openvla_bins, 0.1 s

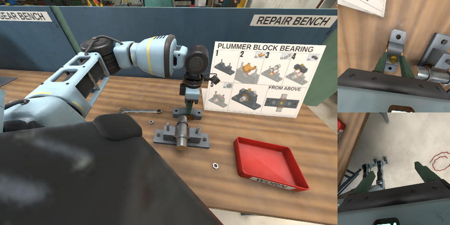R 394 271 -49, 0 69 73, 69 53 -50, 110. L 87 -21 500, 0 69 73, -11 72 -68, 36. Base. Head 46 47. Camera 405, 0 -69 -73

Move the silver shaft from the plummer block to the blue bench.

128 128 128 128 128 128 255 128 125 125 128 128 128 82 128 128 128 128 128
